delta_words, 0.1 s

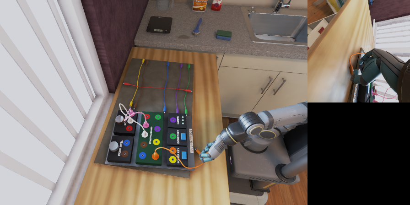R 191 697 287, -43 84 32, -59 0 -81, 10, tips 15 23 90, 15 56 91, 5 37 62. Base. Camera 1623, 0 79 61, 100 1 0

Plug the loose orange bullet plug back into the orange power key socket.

R left 9 down 17 away 7 tipaway 2 tipleft 3t500500500i500499500m500500500
